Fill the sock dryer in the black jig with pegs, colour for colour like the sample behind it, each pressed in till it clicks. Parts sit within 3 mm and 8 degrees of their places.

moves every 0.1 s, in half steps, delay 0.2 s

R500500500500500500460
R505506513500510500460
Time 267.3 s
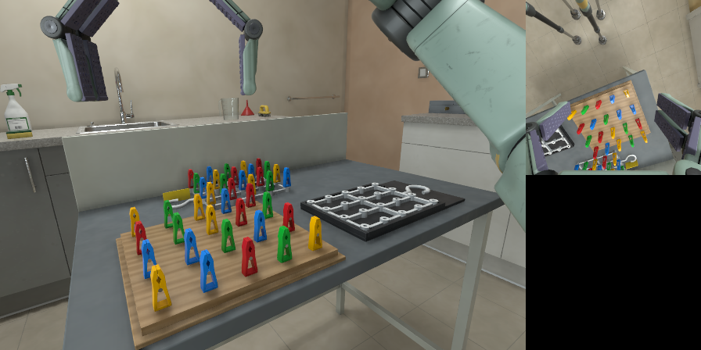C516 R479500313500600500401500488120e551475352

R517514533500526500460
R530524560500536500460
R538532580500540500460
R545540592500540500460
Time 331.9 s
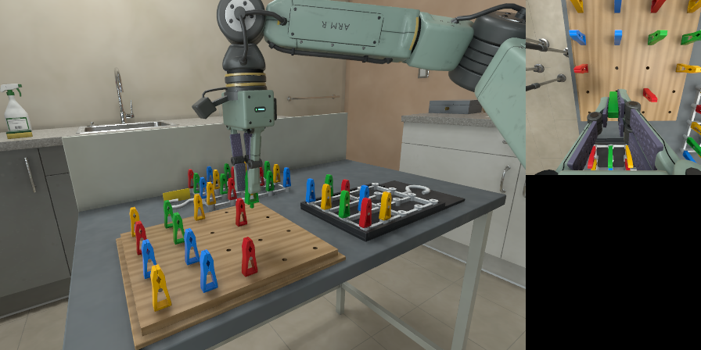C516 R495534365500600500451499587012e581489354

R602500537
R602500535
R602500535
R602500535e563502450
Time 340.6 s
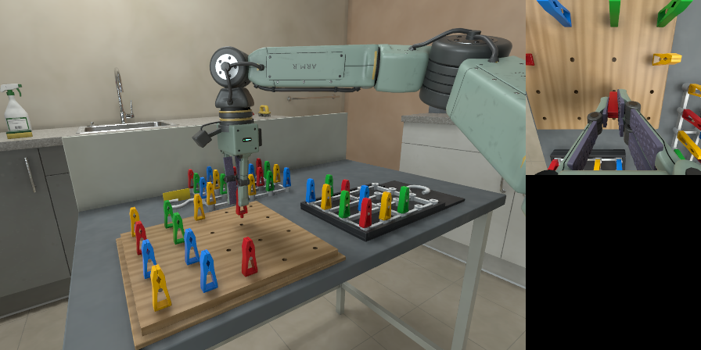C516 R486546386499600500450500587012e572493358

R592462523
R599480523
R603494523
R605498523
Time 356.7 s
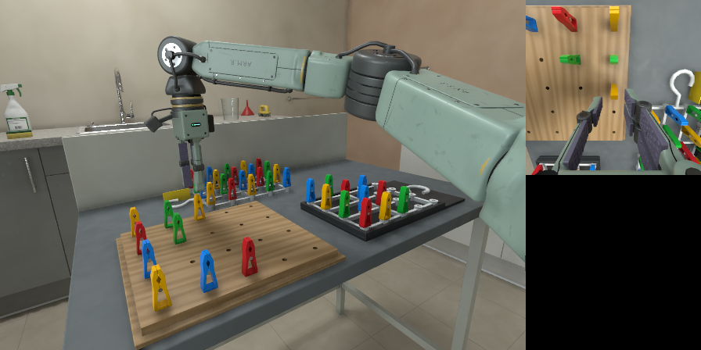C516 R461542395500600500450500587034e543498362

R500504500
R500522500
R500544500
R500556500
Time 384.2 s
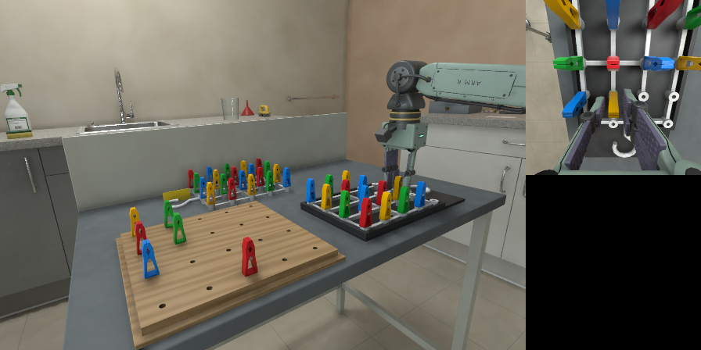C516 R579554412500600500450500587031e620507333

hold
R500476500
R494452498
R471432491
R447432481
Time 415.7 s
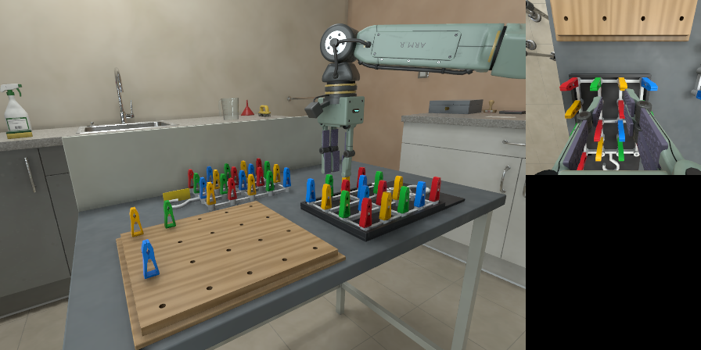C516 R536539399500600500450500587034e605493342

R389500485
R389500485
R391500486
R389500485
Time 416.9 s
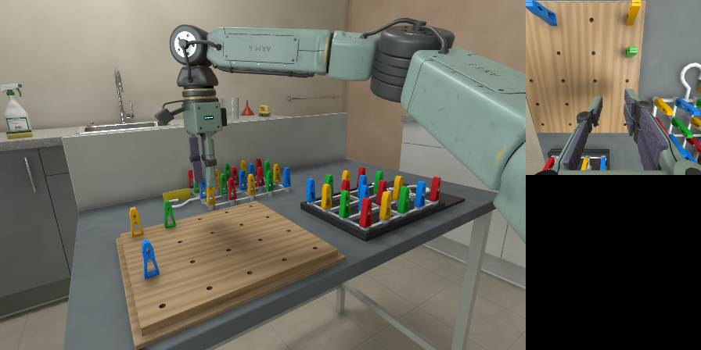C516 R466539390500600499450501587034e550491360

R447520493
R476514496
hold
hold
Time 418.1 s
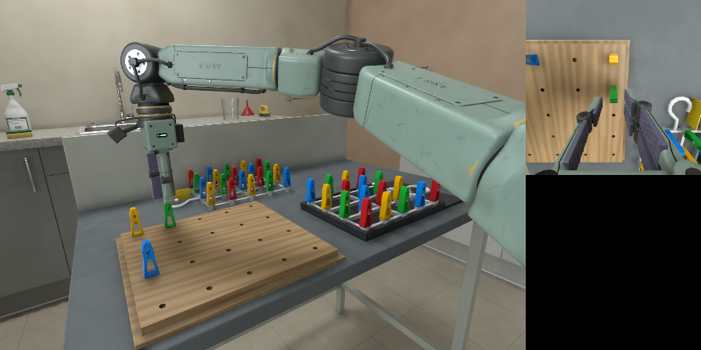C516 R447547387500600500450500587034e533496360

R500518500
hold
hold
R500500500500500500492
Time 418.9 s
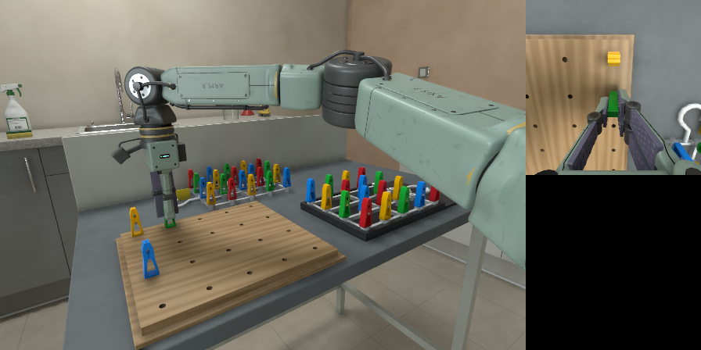C516 R447555387500600500450500587012e534500361

R502450501
R516422502
R536410508
R563420515
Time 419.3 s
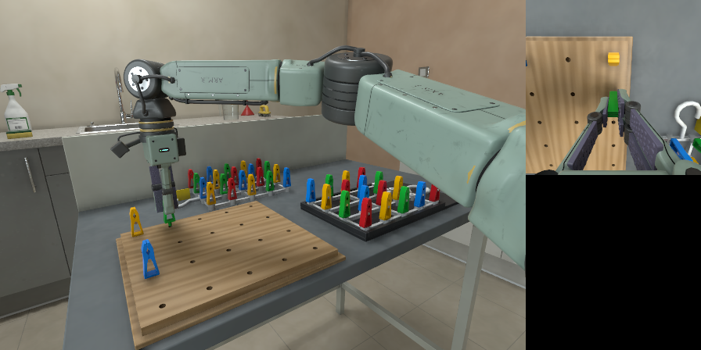C516 R447550387500600500450500587012e533497360

R585444520
R600468524
R607484524e595484495
R609494525
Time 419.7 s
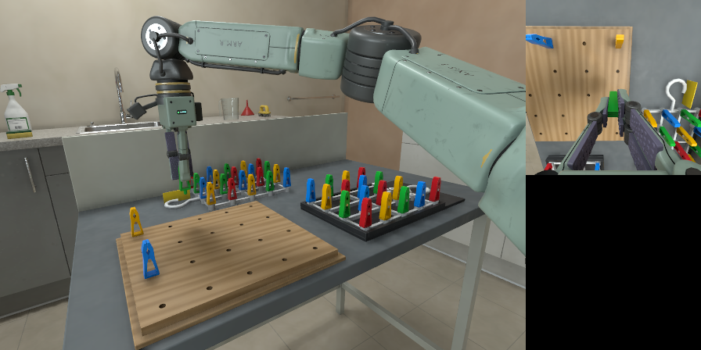C516 R459534390500600501450499587012e543490359

R611498526
R612500526
R611502526
R611500524
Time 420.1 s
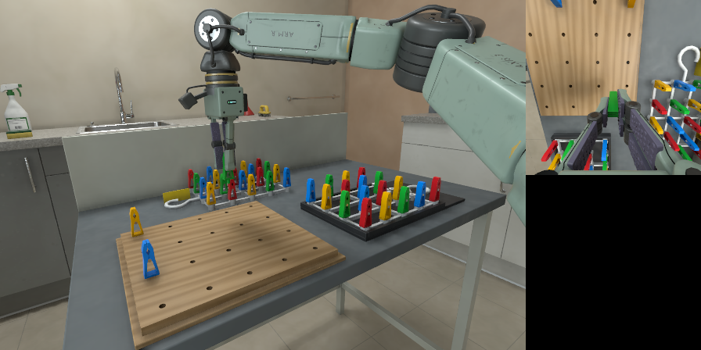C516 R485532396499600500450499587012e568488357

R611500524
R611500526
R609502525
R609500525
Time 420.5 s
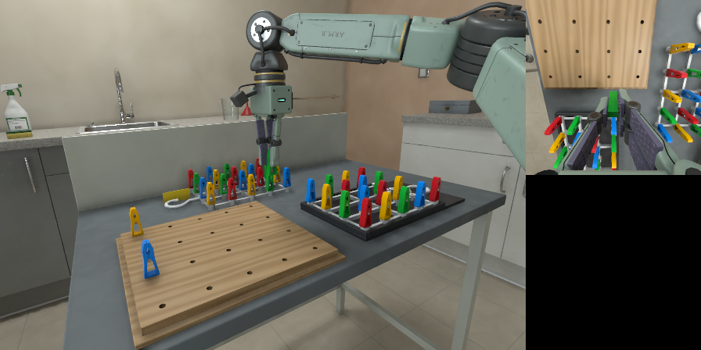C516 R506532400499600500450499587012e582488354

R609500525
R607500524
R611500526
R611500526
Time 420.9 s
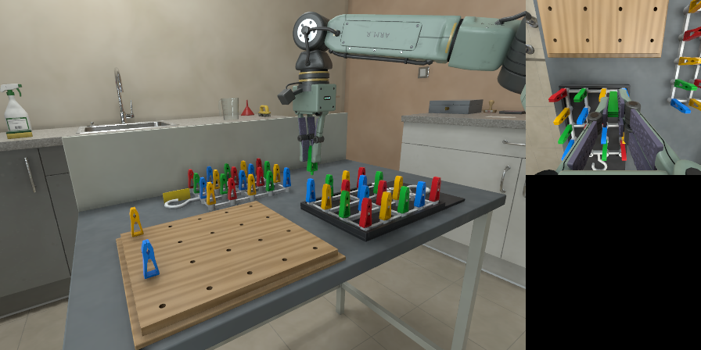C516 R528532405499600500450500587012e596490348

R609500525
R609500525
R611500526
R611502524
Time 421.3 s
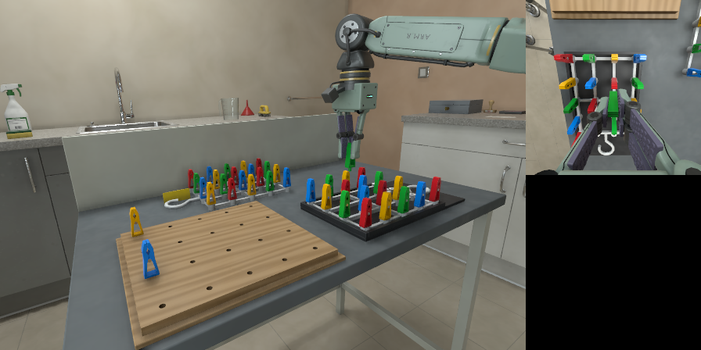C516 R552532411499600500450500587012e606493341

R609506523
R607518524
R600532524
R575558518
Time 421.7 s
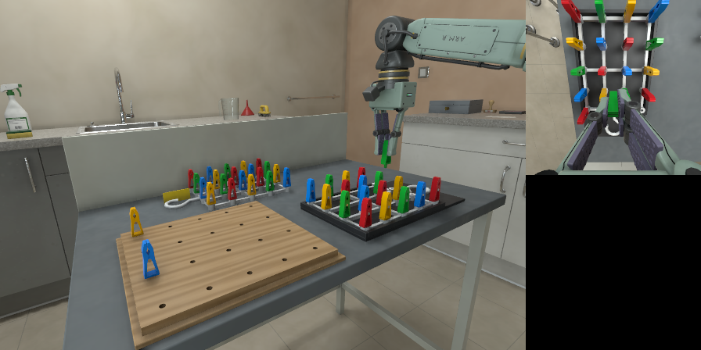C516 R575533416499600500450500587012e612495337

R549576511
R522570505
R507550503
R500522500
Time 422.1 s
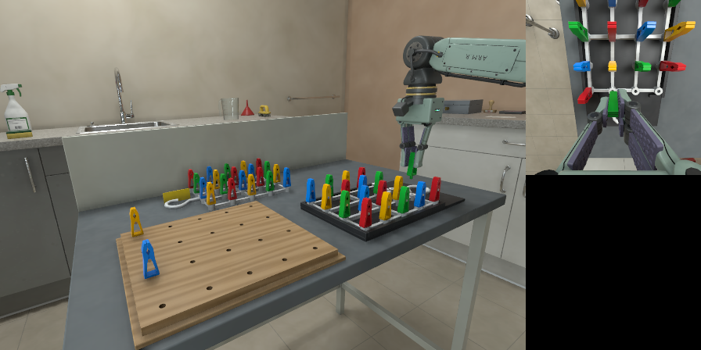C516 R592544419499600500450500587012e617501335

R498508499
hold
hold
R500506500
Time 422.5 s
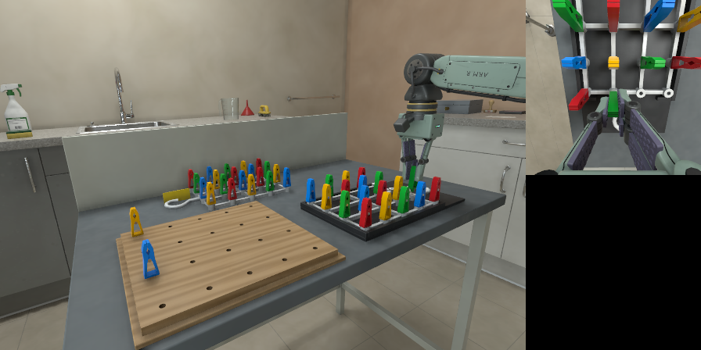C516 R592551420500600500450500587012e618504334

R500514500
R500524500
R500526500
R500522500
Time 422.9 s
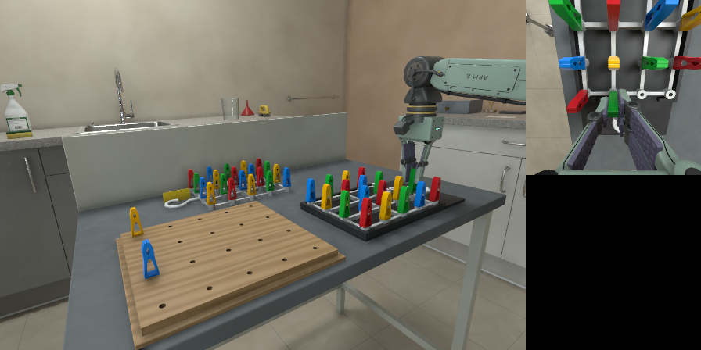C516 R592552420500600500450500587012e618505334

hold
R500504500
R500496500
R500494500
hold
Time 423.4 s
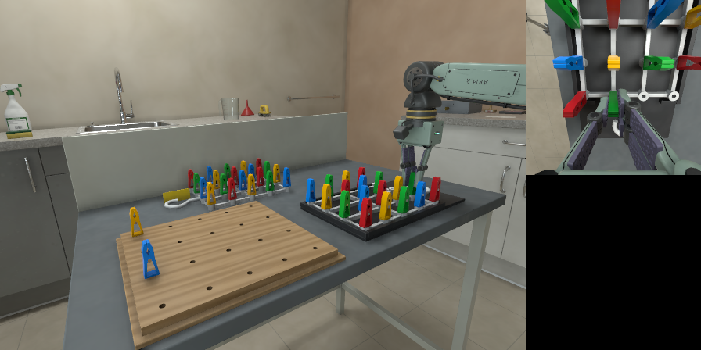C516 R593554420500600500450500587012e619507334

hold
R500498500
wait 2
R500502500
R500504500500500500522
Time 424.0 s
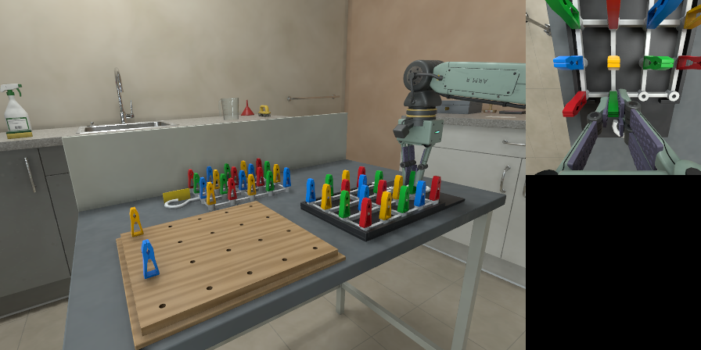C516 R593554420500600500450500587012e619506334

R500504500
hold
hold
hold
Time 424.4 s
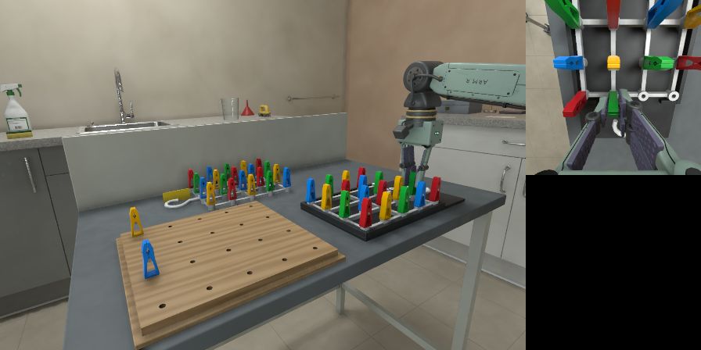C516 R593554420500600500450500587019e619506334

hold
hold
hold
R500476500
R494450498
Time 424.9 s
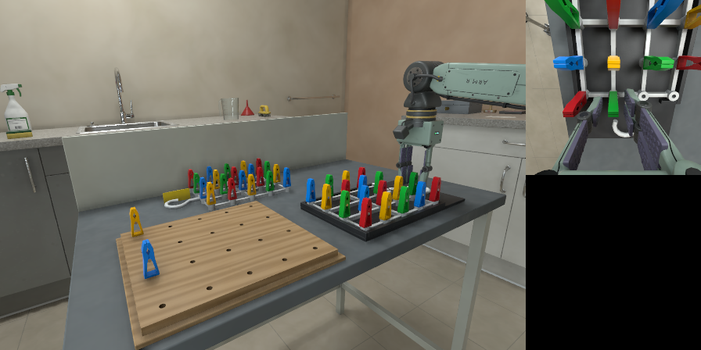C516 R593554420500600500450500587034e619506334

R472430484
R446432469
R422452458
R406474451
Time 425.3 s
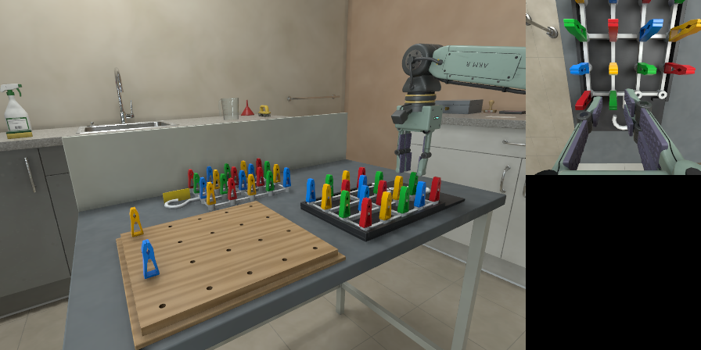C516 R589544418500600500450500587034e618502334

R399492446
R399498446
R395500444e487482505
R399500446
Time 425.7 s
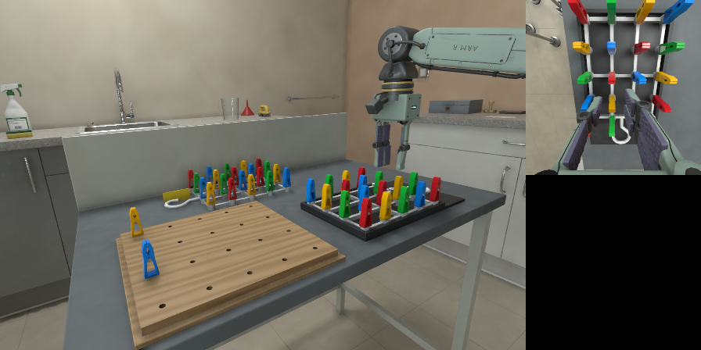C516 R569539407500600501450500587034e617497332

R399502446
R401502447
R397500445
R397500445
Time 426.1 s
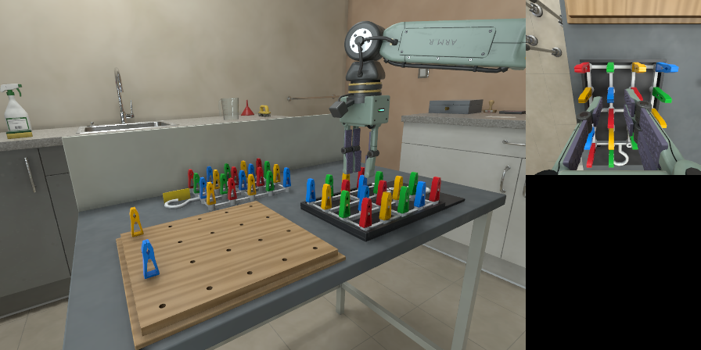C516 R548539395500600500450500587034e614493334

R399500446
R401500447
R401500447e447498539
R399500446e442512548
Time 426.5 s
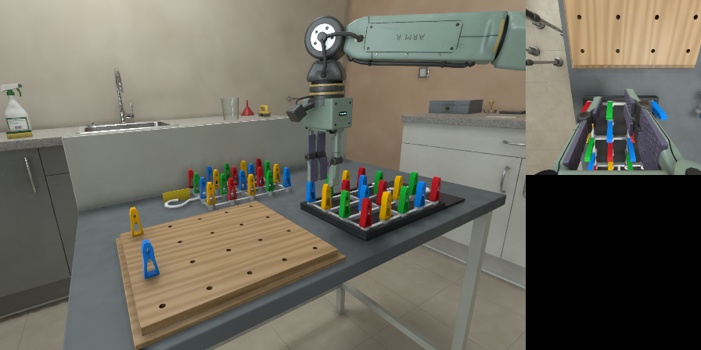C516 R526539384500600500450500587034e606490340

R397500445e434506545
R399500446
R399500446
R399500446e417512540
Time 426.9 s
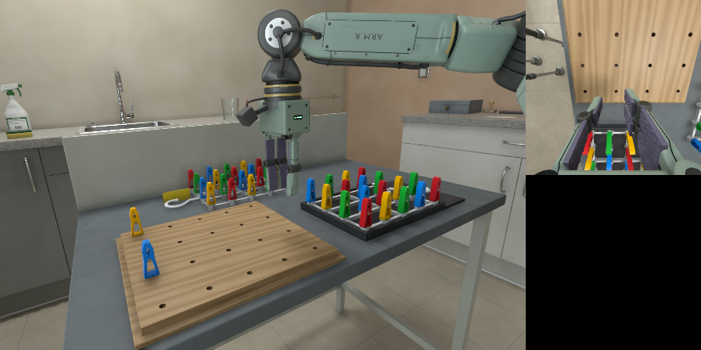C516 R505539372500600500450500587034e593490349

R399500446e411518539
R399500446
R399500446
R400500444
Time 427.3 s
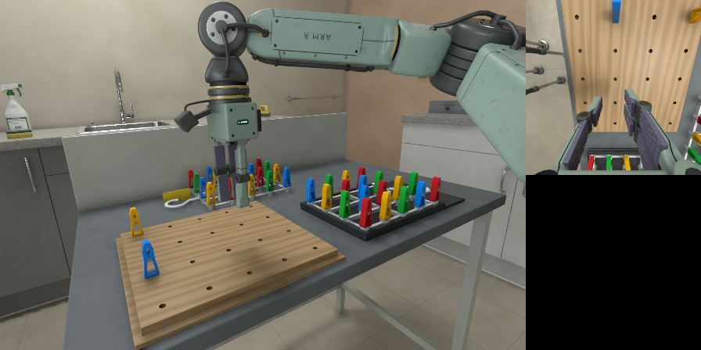C516 R483539361501600500450500587034e575490356

R399504446e399508510
R405508448e398526512
R426516459e422524507
R449520473
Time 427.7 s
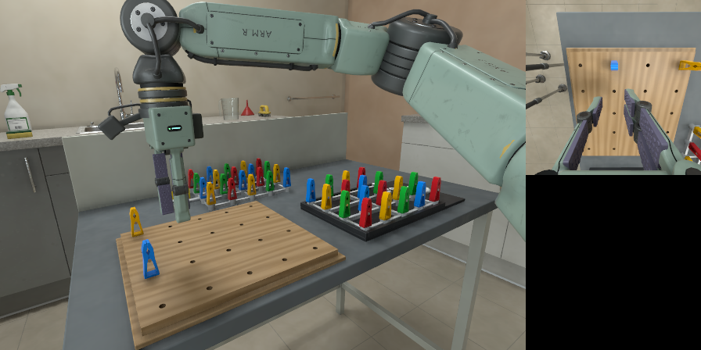C516 R462539349501600500450500587034e554489359

R475514488
hold
R500500500
hold
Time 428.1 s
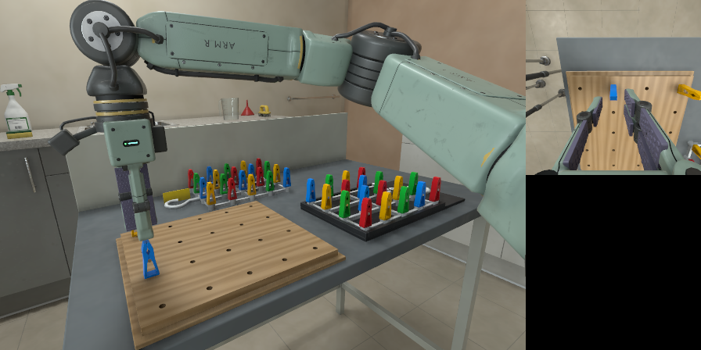C516 R453542344500600500450500587034e541492360

R500504500
R502522501
R502544501
R502556501
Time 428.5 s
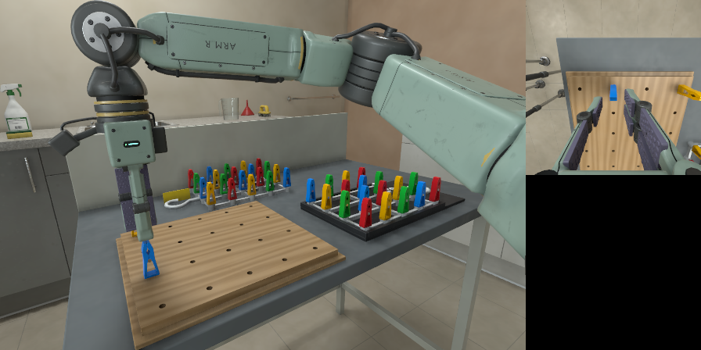C516 R453543344500600500450500587034e541492360

R500554500500500500473
R500536500
R500520500
hold
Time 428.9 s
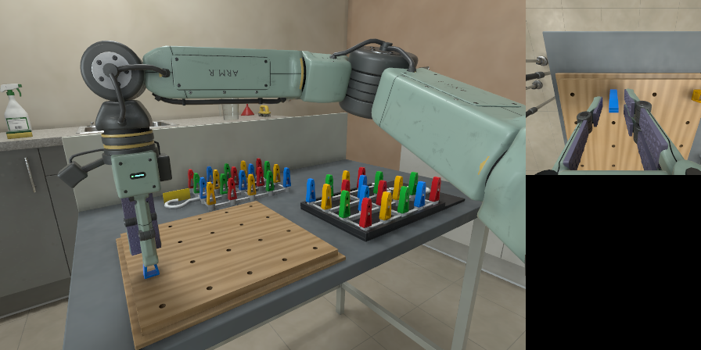C516 R453554344500600500450500587032e542497361

hold
R500500500500500500493
hold
hold
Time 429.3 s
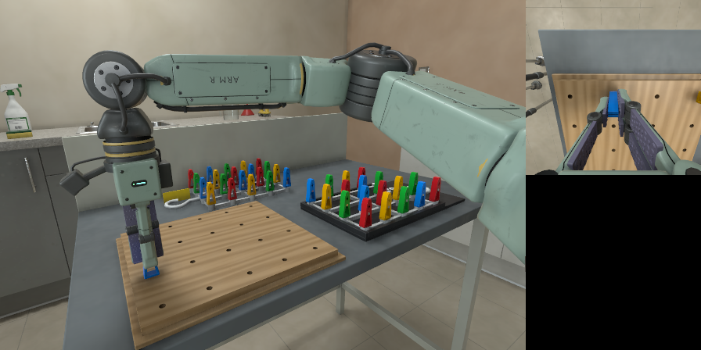C516 R453555344500600500450500587012e542498362

hold
R500478500
R504450502
R514424508
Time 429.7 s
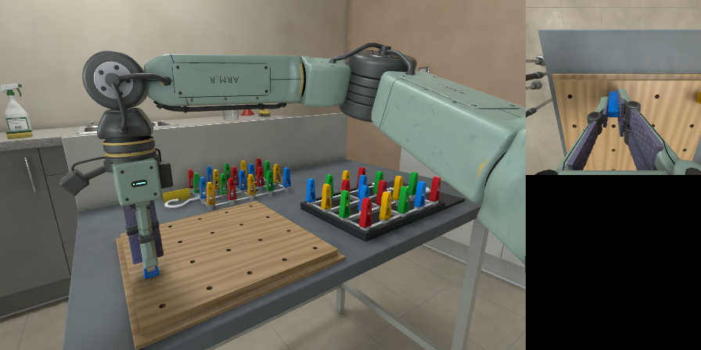C516 R453555344500600500450500587012e542498362

R528414520
R552422536
R572442547
R585466556
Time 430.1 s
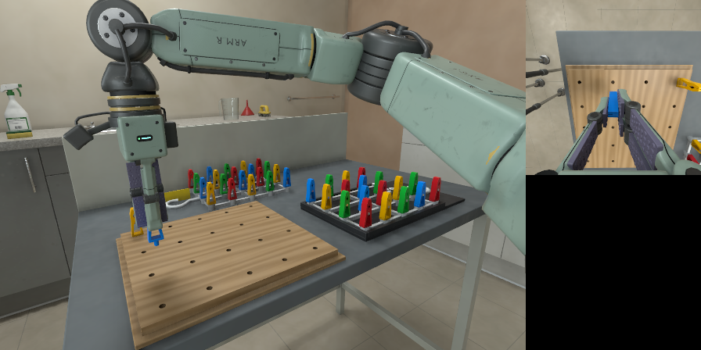C516 R457539347500600500450500587012e545492360

R591482559
R590494560
R592500561
R592502561
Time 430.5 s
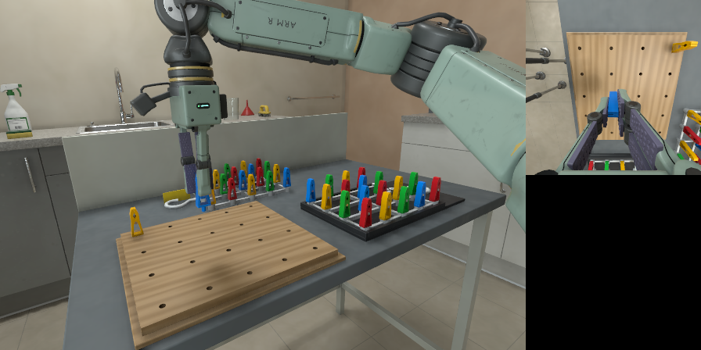C516 R475532359500600500450500587012e562490359

R595502563
R592500561
R590500560
R592500561e565494468
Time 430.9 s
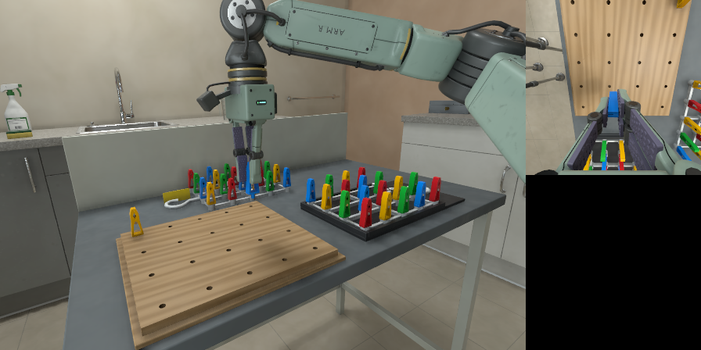C516 R495532372499600500450500587012e579494357

R592500561e562488465
R592498561e553498470
R594500562
R592502561
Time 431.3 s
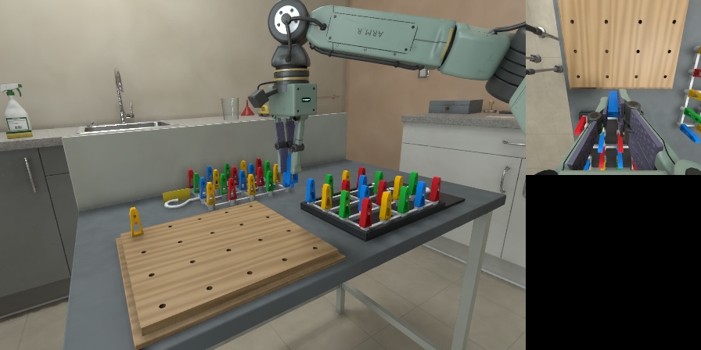C516 R514532385500600500450500587012e593494351

R592500561
R592500559e531486472
R594500562e527480472
R592498561e518494483
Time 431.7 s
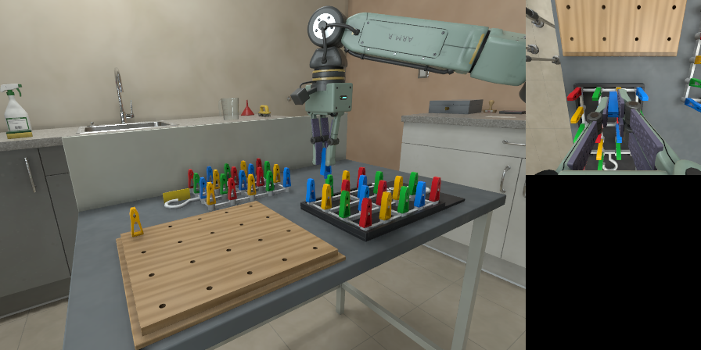C516 R534532398500600500450500587012e602497346

R590500560e515508491
R592502561e509508495
R592500561
R594502562
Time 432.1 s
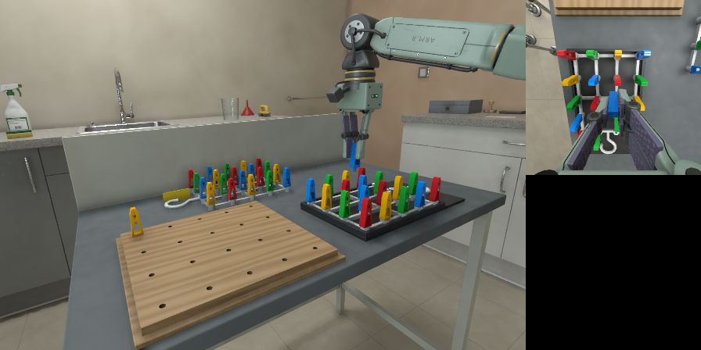C516 R554532411499600499450500587012e607496342

R590506560
R588518560
R584532558
R564560544
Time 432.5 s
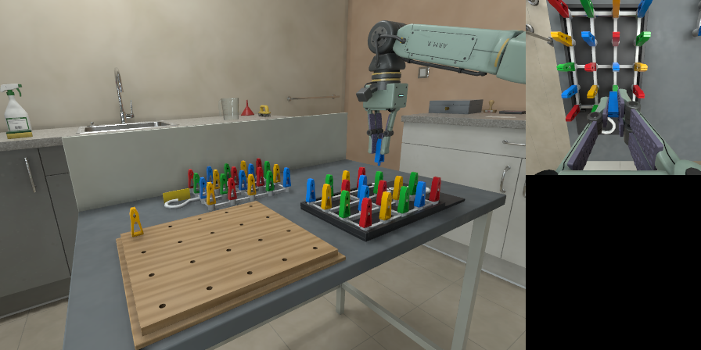C516 R573533424499600499450500587012e606497343

R538578528
R516570513
R504548506
R499524502
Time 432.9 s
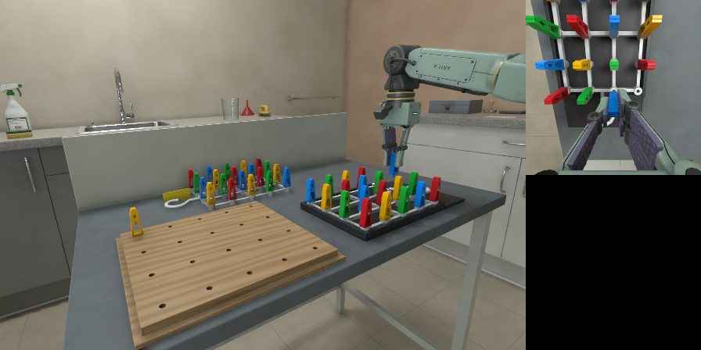C516 R585546432500600500450500587012e605503346

hold
hold
hold
R500506500
R500514500
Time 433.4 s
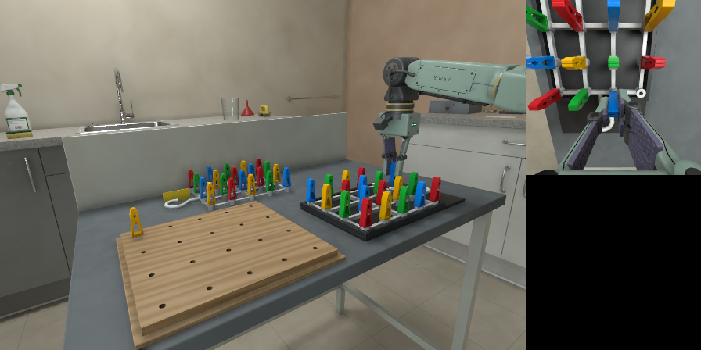C516 R586551432500600500450500587012e607506346

R500524500
R500528500
R500522500
R500518500
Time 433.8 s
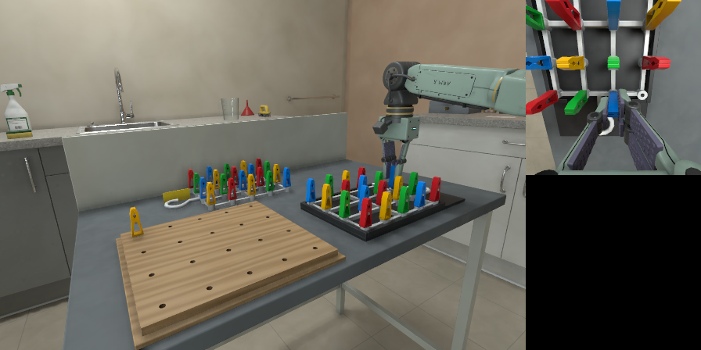C516 R586553432500600500450500587012e607507345

R500502500
R500494500
R500492500
hold
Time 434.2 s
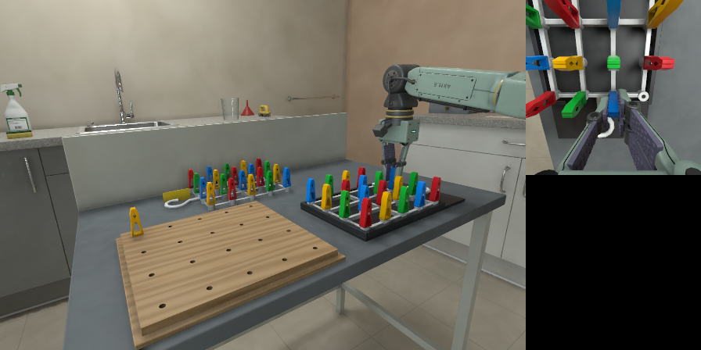C516 R586555432500600500450500587012e608508345

hold
hold
R500502500
R500504500500500500522
hold
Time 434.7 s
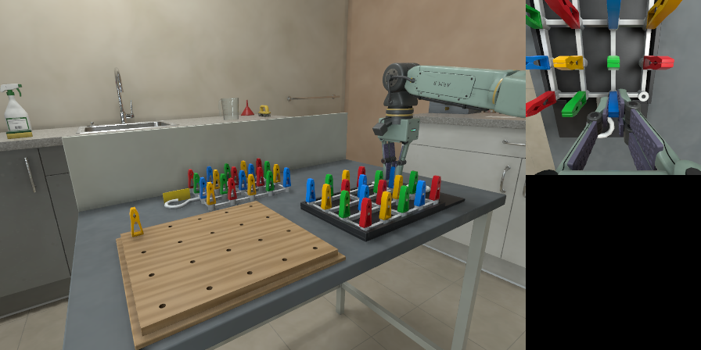C516 R585554432500600500450500587012e607508345

hold
hold
hold
hold
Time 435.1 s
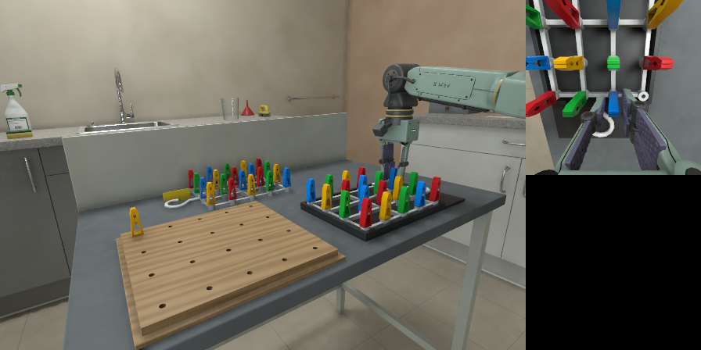C516 R585554432500600500450500587030e607508345

hold
hold
R500478500
R496454498
R473434491
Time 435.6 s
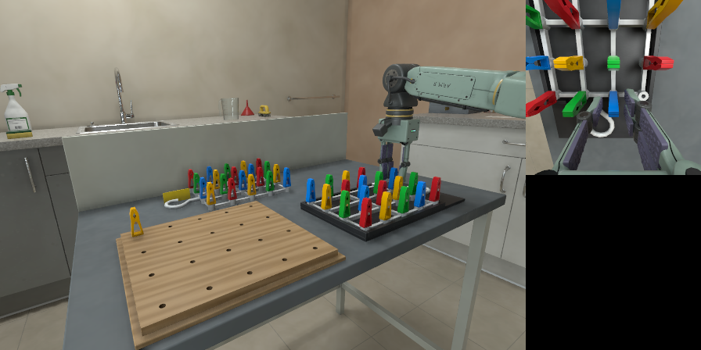C516 R586553432500600500450500587034e607507345

R449432481
R423450473
R407472469
R398490465
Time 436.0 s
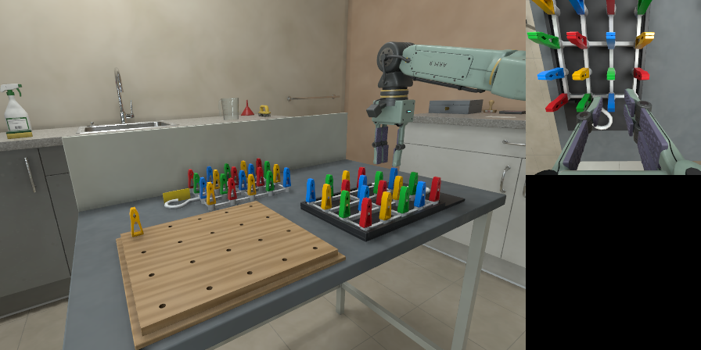C516 R578541429500600500450500587034e605502345

R398498465
R396500464
R396500464
R398500465
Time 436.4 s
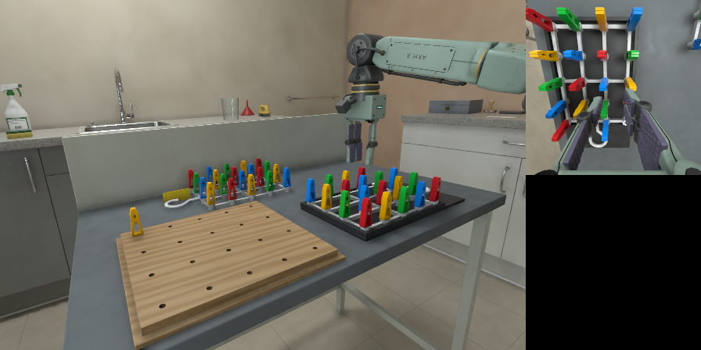C516 R557539422500600500450500587034e603499346

R398500465
R396500464
R396500464
R398500465
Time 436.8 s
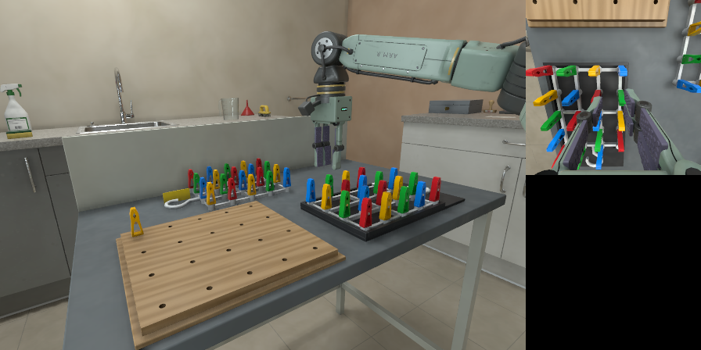C516 R532539413500600500450500587034e595497351

R396500464
R398500465
R396500464
R396500464
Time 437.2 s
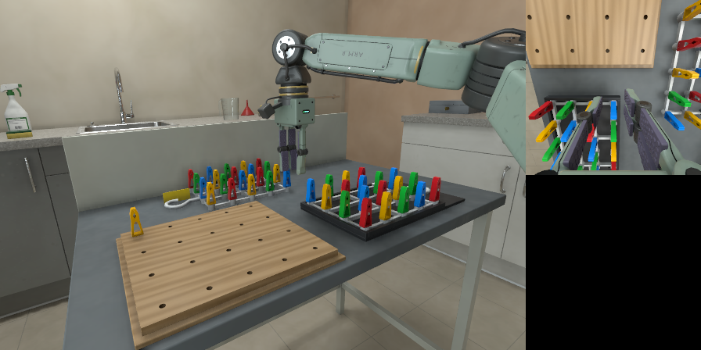C516 R513539407500600500450500587034e586496355

R396500464
R398500465
R398500465
R398500465
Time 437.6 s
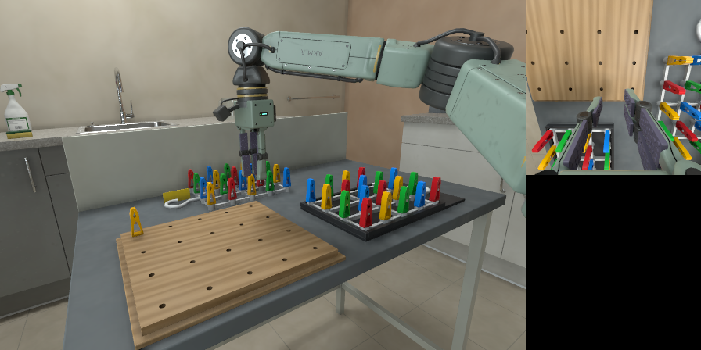C516 R491539399501600500450500587034e572495359

R394500463
R398500465
R396500464
R400500466
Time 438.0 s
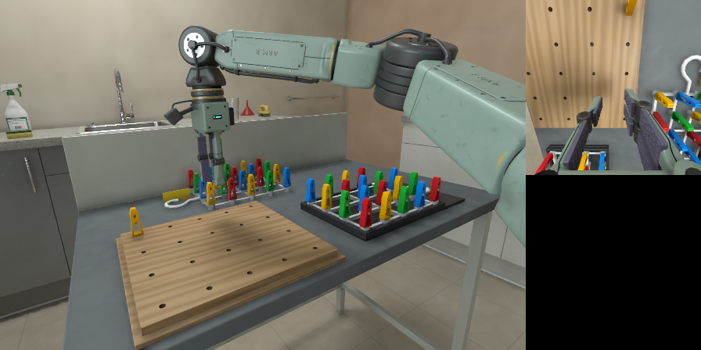C516 R469539392501600500450500587034e555494361

R398500465
R398504465
R401508466
R426516474
